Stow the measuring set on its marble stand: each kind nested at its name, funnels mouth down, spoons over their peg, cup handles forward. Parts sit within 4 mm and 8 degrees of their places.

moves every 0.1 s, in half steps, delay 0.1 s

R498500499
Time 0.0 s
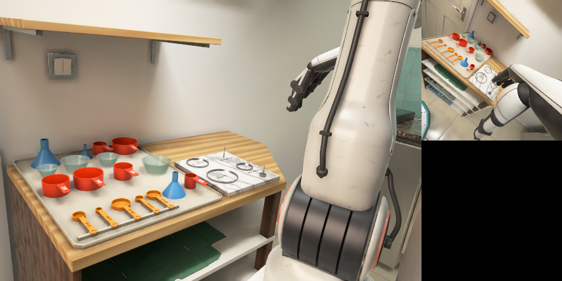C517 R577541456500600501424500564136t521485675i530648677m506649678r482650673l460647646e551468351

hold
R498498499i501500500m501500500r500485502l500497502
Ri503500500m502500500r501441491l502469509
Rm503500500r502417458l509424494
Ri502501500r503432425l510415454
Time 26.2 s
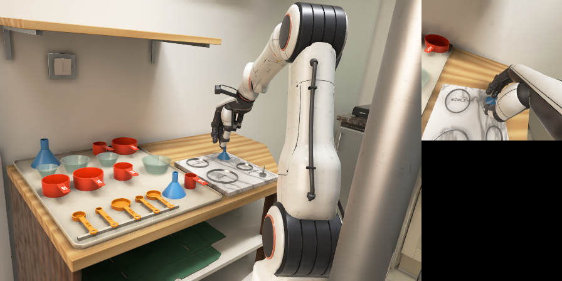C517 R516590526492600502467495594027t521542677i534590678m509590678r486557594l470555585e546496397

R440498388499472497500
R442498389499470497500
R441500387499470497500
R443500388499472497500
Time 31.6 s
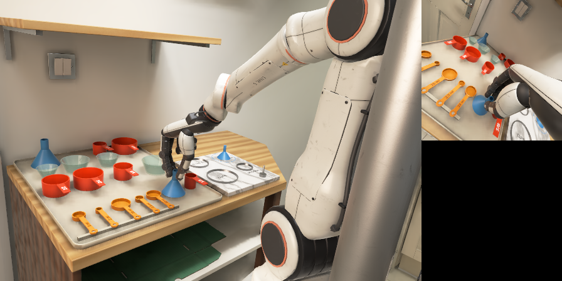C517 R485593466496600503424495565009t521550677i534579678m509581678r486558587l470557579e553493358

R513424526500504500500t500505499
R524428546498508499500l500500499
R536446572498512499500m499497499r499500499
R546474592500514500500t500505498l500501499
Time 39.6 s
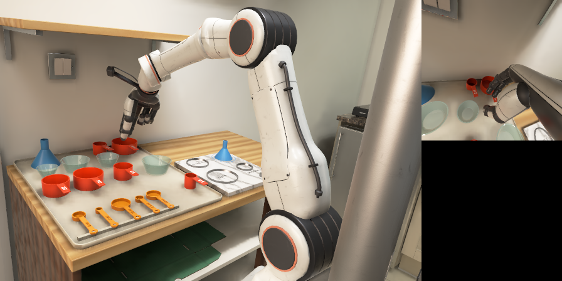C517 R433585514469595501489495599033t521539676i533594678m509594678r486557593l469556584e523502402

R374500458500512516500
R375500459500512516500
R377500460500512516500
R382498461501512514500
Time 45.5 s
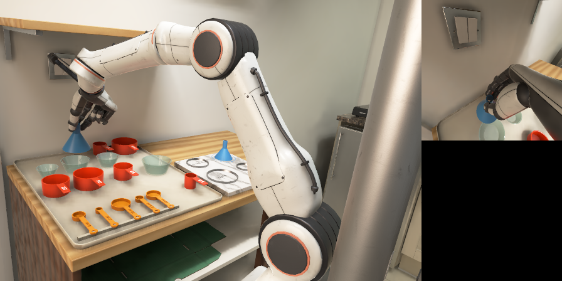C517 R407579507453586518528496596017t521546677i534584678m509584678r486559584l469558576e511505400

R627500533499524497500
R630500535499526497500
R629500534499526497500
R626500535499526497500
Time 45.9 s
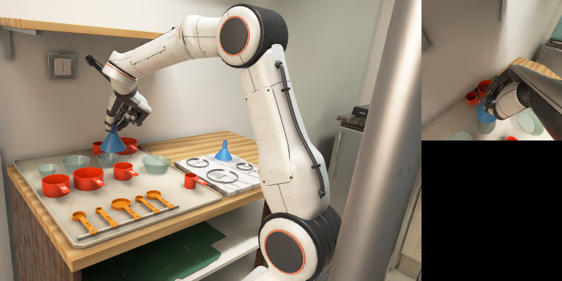C517 R434579515457586526545496589017t521546677i534584678m509584678r486559584l469558576e522500396

R626498535501526498500
R629494534501526498500
R629488534499526497500
R628482536499526497500
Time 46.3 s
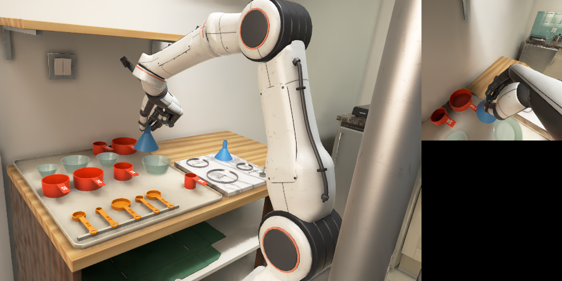C517 R458578522461586533559496581017t521546677i534584678m509584678r486559584l469558576e528498394

R626474535499526497500
R629470534499526497500
R624470533499526497500
R628474536501526498500
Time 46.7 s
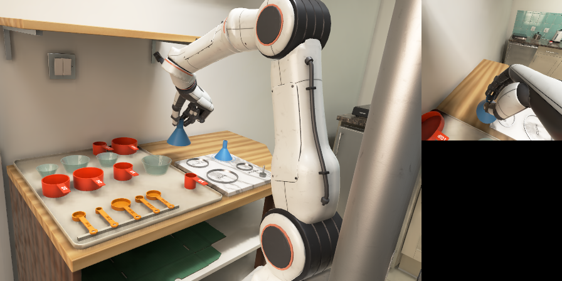C517 R489572531469587539574496567017t521546677i534584678m509584678r486559584l469558576e536496392

R623480535501526498500
R622488532501526498500
R606496530501522498500
R586502523501518498500
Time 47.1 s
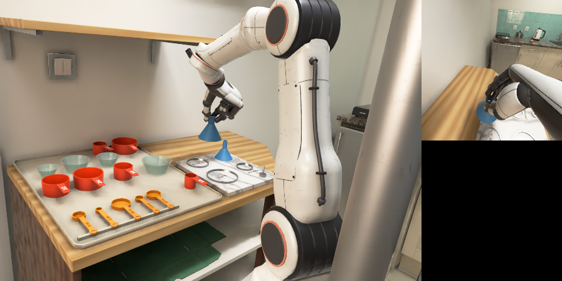C517 R512569537476587543584496555017t521546677i534584678m509584678r486559584l469558576e539495393

R560504517499514497500
R533504508
R514502504501504498500
hold
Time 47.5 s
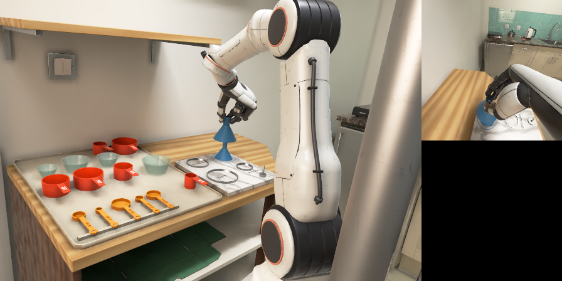C517 R524570541479587545588496548017t521546677i534584678m509584678r486559584l469558576e540496396

hold
hold
hold
hold
hold
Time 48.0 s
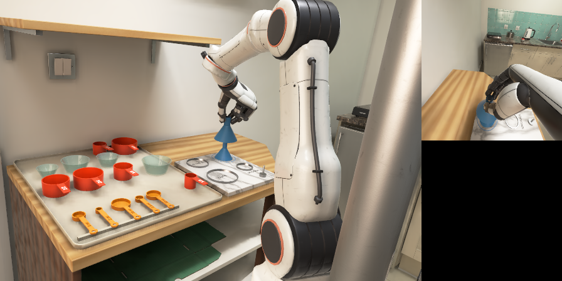C517 R524570541480587545588496547017t521546677i534584678m509584678r486559584l469558576e540496396

hold
R498498496
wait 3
R501500498
R502504497497500501500t501507498r500500499
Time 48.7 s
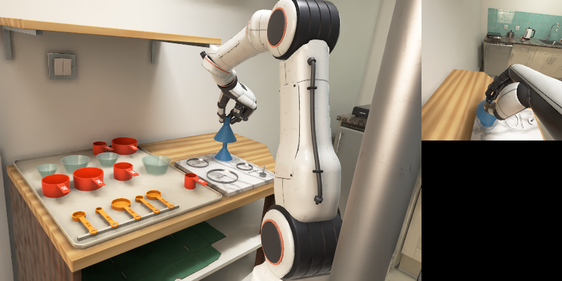C517 R523570541480587545588495547017t521546677i534584678m509584678r486559584l469558576e540496396

R504514498
R503522499497500501500
R501530498
R499532497
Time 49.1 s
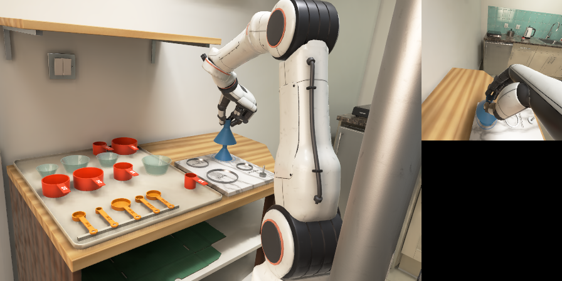C517 R524573541480588544588497548017t522547677i534584678m509585678r486559584l469558576e540496397

R499532497
R499532497
R502534497
R501536498
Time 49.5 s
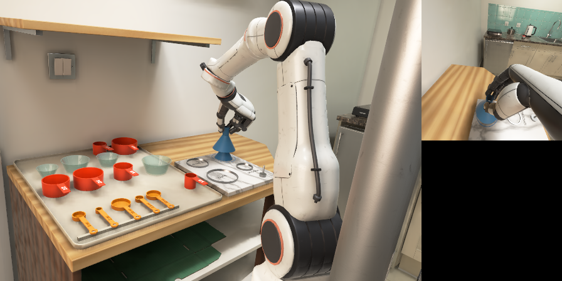C517 R524581541480588543588497548017t522547677i534584678m509585678r486559584l469558576e539497399

R501530498
R501524498
R499516497
R501508498
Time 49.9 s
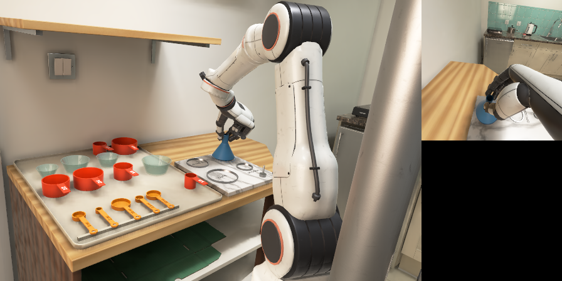C517 R524588541480588543588497548017t522547677i534584678m509585678r486559584l469558576e539498401

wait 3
Rt500503500i500498500m500499500
Rt501500500i500499500m500499500
Rt500499500i500501500m500501500
Rt500499500i500502500m500502500
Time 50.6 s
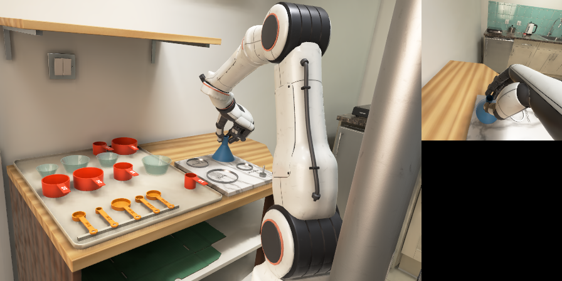C517 R524589541480588543588497548019t522545677i534585678m509585678r486559584l469558576e539498401

Rt500498500i500503500m500503500
Rt500497500i500503500m500503500
Rt500493500i500508500m500508500r500499503l500499502
Rr500498507
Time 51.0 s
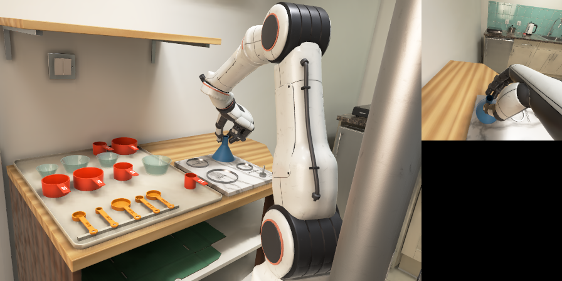C517 R524589541480588543588497548025t522542677i534588678m509589678r486559584l469558576e539498401

Rl500499502
Rr500499506l501500502
Rr500500503l501500502
Rr500500503l501500502
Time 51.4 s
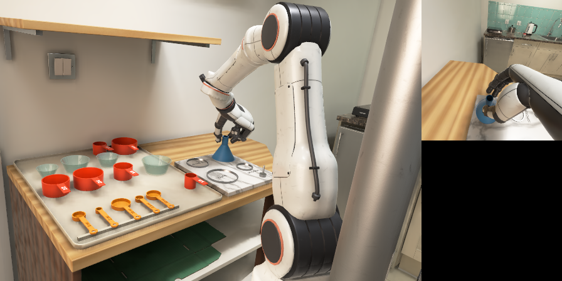C517 R524589541480588543588497548036t522538677i534595678m509595678r486557593l469557580e539498401

Rl500500502
Rl500500502
Rt500501500l500500502
Rl500500502
R499494497
R499488497l501499502
R498472496
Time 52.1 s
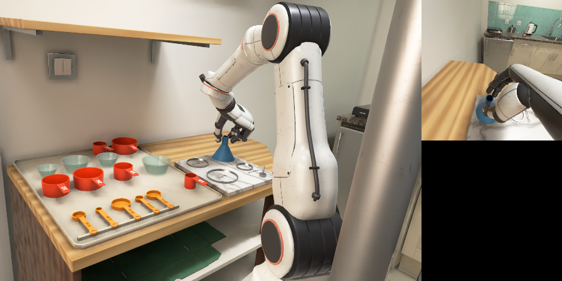C517 R524589540480588543588497548035t522538677i534595678m509595678r486557594l469557583e539498401

R492456493
R489452491
R490466489
R492484493
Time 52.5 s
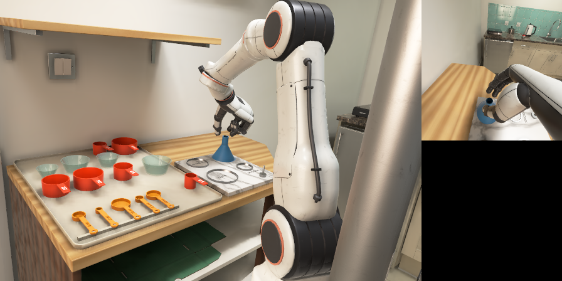C517 R522580539480588543588497547035t522538677i534595678m509595678r486557594l470556584e539497398

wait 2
R501498498
hold
Rt500498500i500503500m500499499
Rt499487502i498516503m499489492
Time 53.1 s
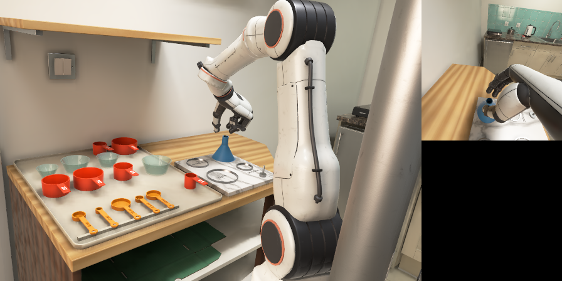C517 R521579539480588543588497548035t522538677i534595678m509595678r486557594l470556584e539497397

Rt499468503i494534503m498470466
Rt500460500i493538500m499469444
Rt501462496i491533495m500483444
Rt501476495i494520495m501498467
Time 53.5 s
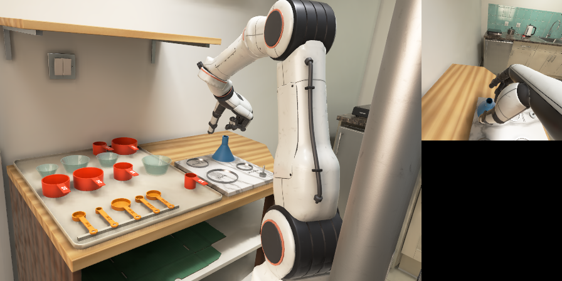C517 R521579539480588543588497548075t521502679i528634681m507561629r486557594l470556584e539497397

Ri495509497m501501487
Ri498503499m501501495
Rt500499500
hold
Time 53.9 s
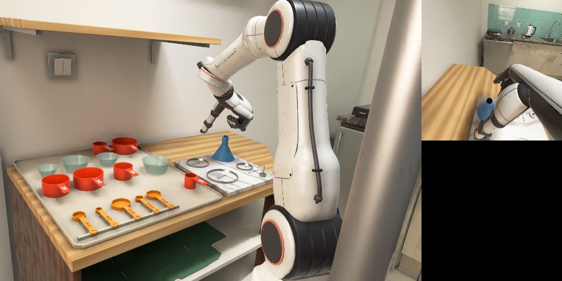C517 R521579539480588543588497548099t522484675i522648676m508562607r486557594l470556584e539497397

hold
R498498496498498499500t500503501i500498501
R491498492497496498500t500508501i500493501
R475496483495488497500t500513501i500488501
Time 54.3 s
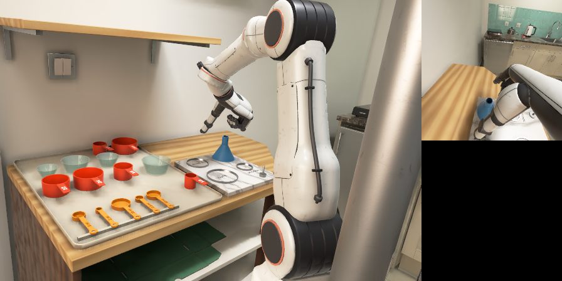C517 R521579539480588543588497548099t522484675i522647677m509562605r486557594l470556584e539497397

R456496472491478495500t500511500i500493500
R434496459487468490500t500505500i500495500
R415498450483460485500t500503500i500496500
R403496443480456483500t500501500i500498500
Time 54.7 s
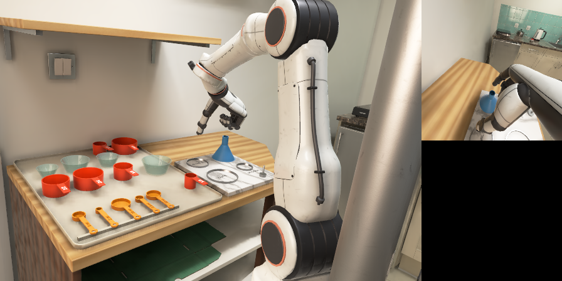C517 R512579533478592534579496561079t522498676i522635678m509562605r486557594l470556584e539496394

R398498440481452482500
R393504437483450481500
R398512437483452481500
R398530437486454480500
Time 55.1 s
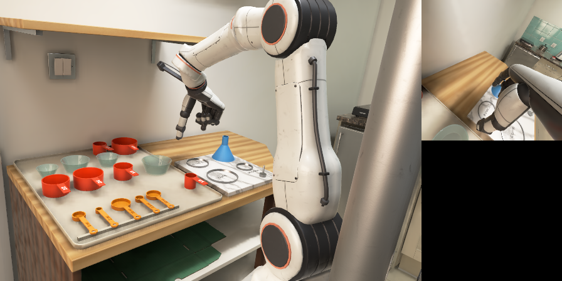C517 R487580517485598513549496587077t522499676i522633678m509562605r486557594l470556584e535495391

R403546443489456480500
R420556451491464483500
R442552464494474490500
R468536479496484495500
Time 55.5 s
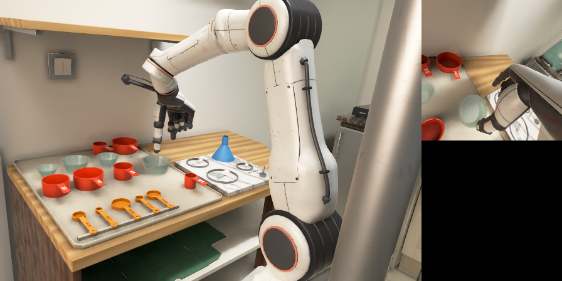C517 R470588507497600504524497597077t522499676i522633678m509562605r486557594l470556584e531497393

R485518489498492499500
R498504496500496500500
R501500498
hold
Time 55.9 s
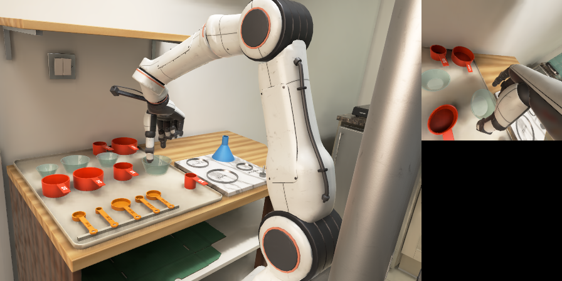C517 R466594504501600502516498599077t522499676i522633678m509562605r486557594l470556584e528497394

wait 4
R503498499
hold
hold
hold
R501500498
R501504498
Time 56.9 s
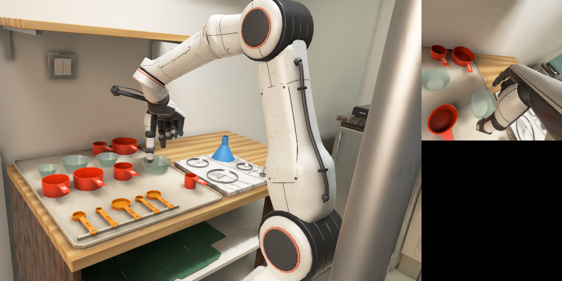C517 R466594504500600502516498599077t522499676i522633678m509562605r486557594l470556584e528497394

R502514497
R504524498
R503528499
R501526498
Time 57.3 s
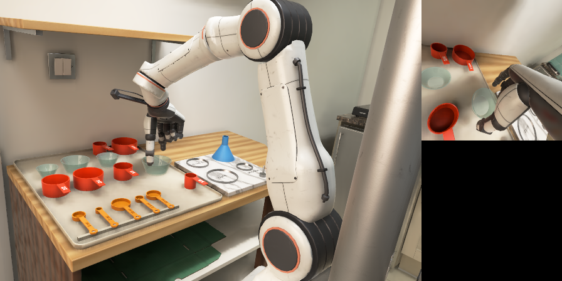C517 R466598504500600502516498599077t522499676i522633678m509562605r486557594l470556584e528498395

R501518498
R501508498
hold
hold
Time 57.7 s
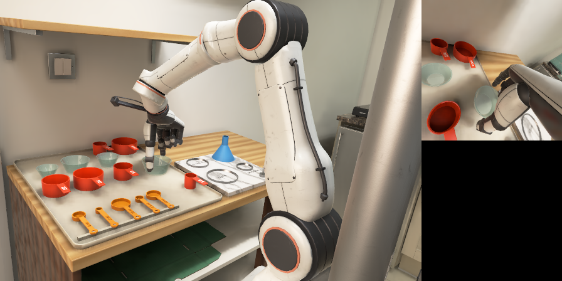C517 R466601504500600502516498599077t522499676i522633678m509562605r486557594l470556584e527498396

hold
Rt499506500i499494500
hold
Rt500506500i500494500
Rt500505500i500494500
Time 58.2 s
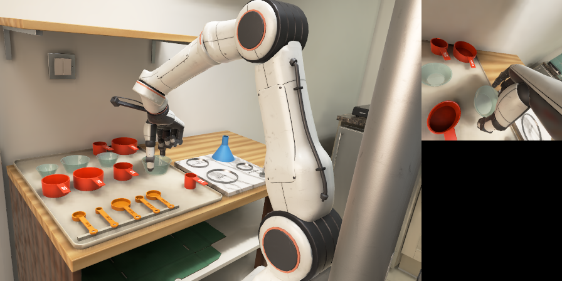C517 R466601504500600502516498599068t521505676i521627678m509562605r486557594l470556584e527498396

Rt500505500i500494500
Rt500501500i500494500
Rt500503500i500497500r500500499
Rt500506501i500495501m500500496r500500496l500501497
Rl501500496
Rt500507500i500494500m500500495r500500496l501501496
R503500499t500507500i501494500m500500496r500500496l501501497
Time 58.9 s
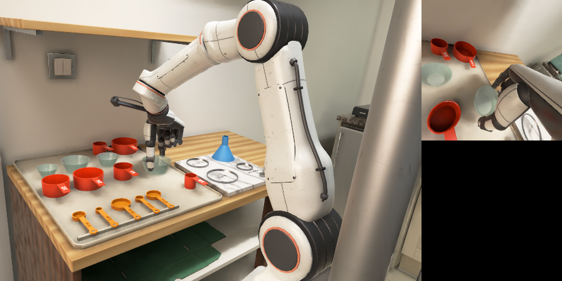C517 R466601504500600502516498599065t521507677i521623678m509562602r486557590l470556581e527498395

Rm500500496r500500496l500501497
Rm500500496r500501496l500501497
R503494499
R503484499m500500497r499502498
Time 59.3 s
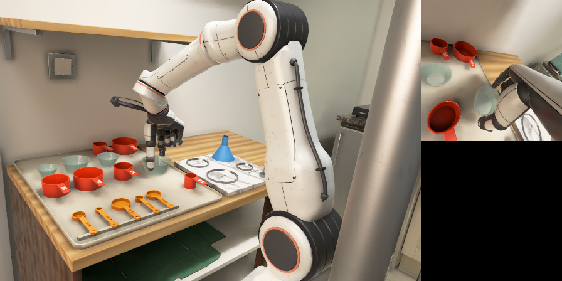C517 R466601504500600502516498599065t521507677i521623678m509562597r486557586l470557577e527498395

R510470503499502502500
R523458511499506502500
R547462523500510500500
R574478536500514500500
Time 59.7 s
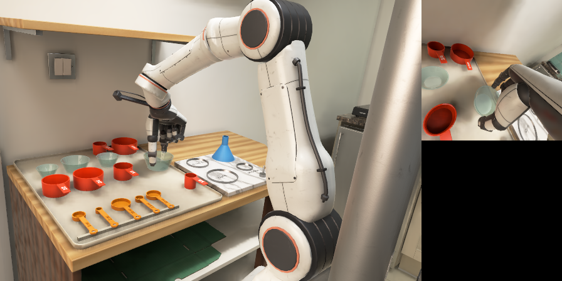C517 R468596505500600502518499598065t521507677i522623678m509562594r486558584l470558577e529497394

R594494546500518500500
R604498552498518499500
R599498549499518497500
R581498540501516498500
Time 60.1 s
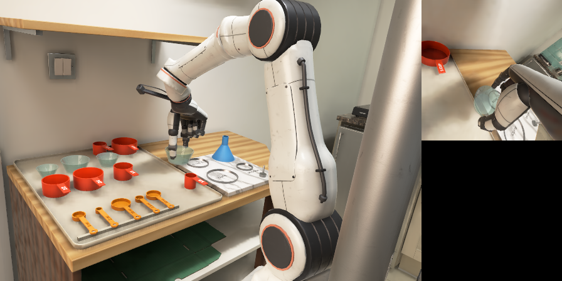C517 R486594514500600501529499596065t521507677i522623678m509562594r486558584l470558577e533497396

R556498526501512498500
R533498515
R511498504
R503498499503502499500
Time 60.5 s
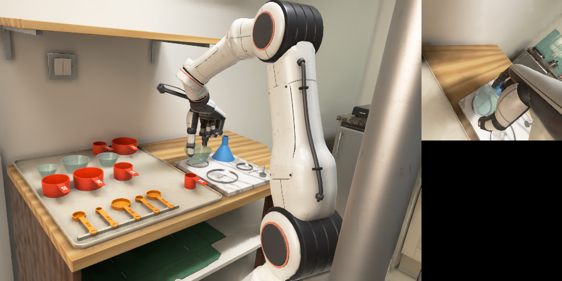C517 R499594521500600500537500593065t521507677i522623678m509562594r486558584l470558577e534498399

R501496498
R501496498501500498500
hold
hold
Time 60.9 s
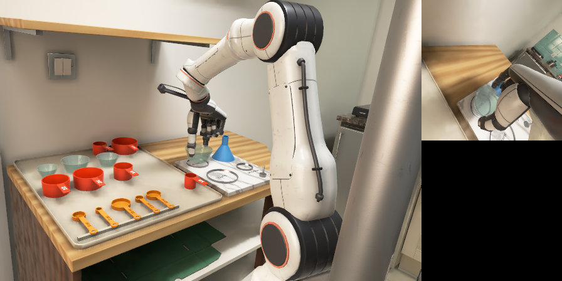C517 R500594521501600501538499592065t521507677i522623678m509562594r486558584l470558577e534498399

hold
hold
R499498497t502507500i500494500r500501499l500500499
hold
hold
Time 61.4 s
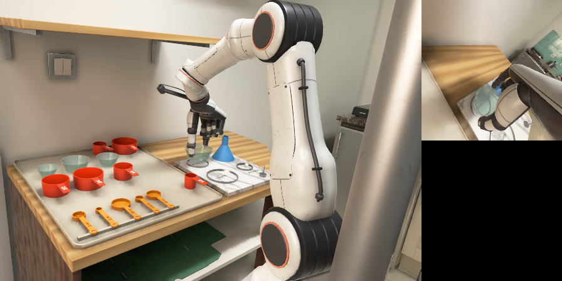C517 R500594521501600501538499592064t522507677i521623678m509562594r486559584l469558576e534498399

hold
R501500498
R501504498t499506500l501500500
R502512497502500501500
R502516497
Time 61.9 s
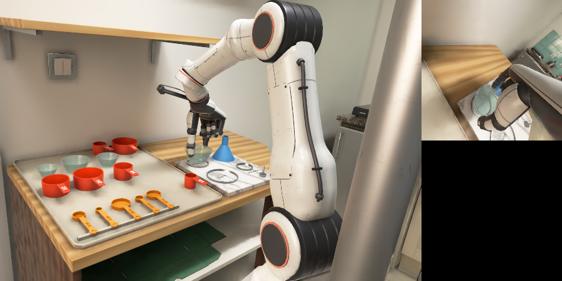C517 R500594521501600501538499592064t522507676i521624678m509562594r486559584l469558576e534498399

R502514497
R500508500
R501502498
hold
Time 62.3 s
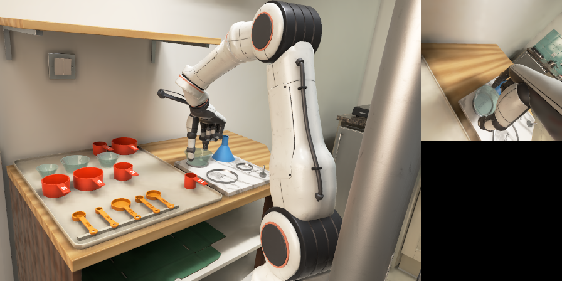C517 R500598521500600502538498592064t522507676i521623678m509562594r486559584l469558576e534498400

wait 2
Rt500503500i500497500
Rt499500500i500499500
Rt500499500i500501500
Rt500498500i500502500
Rt500498500i500502500
Rt500497500i500503500
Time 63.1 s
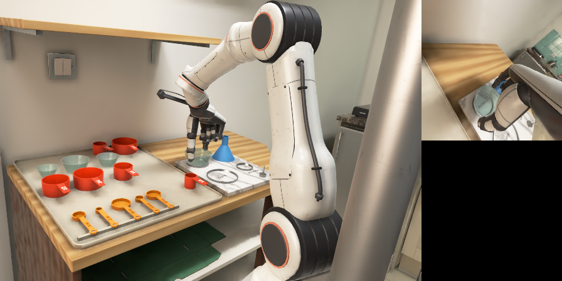C517 R500598521501600502538498592067t521505676i521625678m509562594r486559584l469558576e534498400

Rt500496500i500505500m500499504r500499503l500499502
Rt500498500m500499508r500498507l500500504
Rm500500508l500500504
Rm500500506r500499506l500500504
Rr500500503
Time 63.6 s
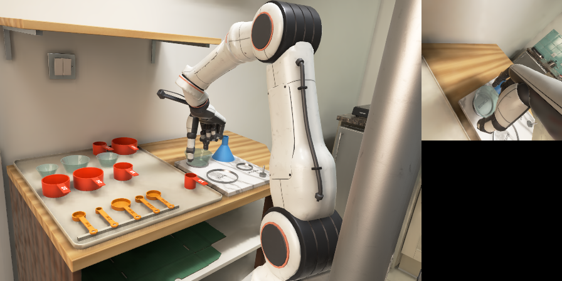C517 R500598521501600502538498592073t521502676i521630678m509561601r486557590l469558579e534498400

Rm500500502r500500503l500500502
Rl501499502
hold
R501494498m500500501
R501486498l501499501
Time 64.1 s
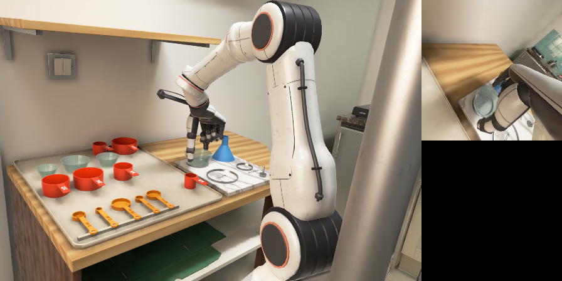C517 R500598521501600502538498592073t521502676i521630678m509562605r486557594l469556583e534498400

R497480498
R491476495499498502500
R474480489501496503500
R452490483501492503500
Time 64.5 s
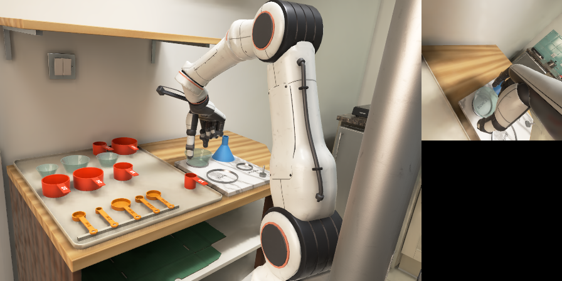C517 R499594521500600502538499593073t521502676i521630678m509562606r486557594l470556584e534498399

R425498474502488504500
R401500467501484505500
R386498461502482508500
R381498462502480508500
